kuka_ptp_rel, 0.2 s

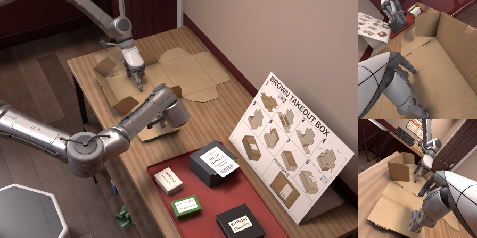R joints 55 62 -51 81 129 -62 -68, 666 -271 73, 4 30 -95, 13 94 31, 22, tips 16 27 121, 16 83 124, 7 47 80, -11 43 71. L joints 93 32 -129 68 5 31 85, 693 16 17, 1 -1 -100, -12 99 -1, 62, tips 10 3 133, 16 -103 135, 7 -48 68, -11 -46 60. Torso joints 715. Base. Camera 162 -1462 1333, 32 64 -70, 89 -45 -1

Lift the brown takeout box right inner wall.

R: PTP_REL {A1 -2.32, A2 -1.75, A3 0.14, A4 -4.55, A5 0.17, A6 -1.22, A7 -5.03}
R: GRIP(27.1)
R: SET_thumb({thumb_x -0.8, thumb_y -7.8, thumb_z 1.2})
L: GRIP(47.1)
L: SET_thumb({thumb_x 0.1, thumb_y 3.1, thumb_z -0.8})
L: SET_index({index_x -0.6, index_y -3.1, index_z -0.2})
L: SET_middle({middle_x 0.0, middle_y 0.2, middle_z 3.2})
L: SET_ring({ring_x 0.0, ring_y 1.1, ring_z 3.3})
SET_base({forward 0.0, left 0.1, turn_left 0.05})
